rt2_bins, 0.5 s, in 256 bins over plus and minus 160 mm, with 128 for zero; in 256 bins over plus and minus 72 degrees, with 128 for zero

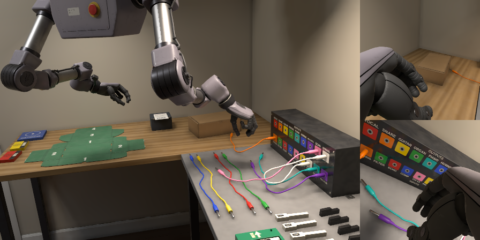R 233 -438 166, 8 2 -100, 42 -91 2, 23, tips 15 28 124, 22 66 125, 5 66 125, -11 40 66, -27 38 59. L 258 132 253, 10 -66 -75, -97 8 -21, 22, tips 15 -28 124, 22 -65 125, 5 -66 125, -11 -40 66, -27 -38 59. Base. Camera -936 -780 596, 85 45 -29, 45 -89 -6

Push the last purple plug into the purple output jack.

0 128 128 128 128 128 128 194 128 128 128 128 128 128 128 128 128 128 128 128 128 128 128 128 128 128 128 128 128 196 128 128 128 128 128 128 128 128 128 128 128 128 128 128 128 113 73 139
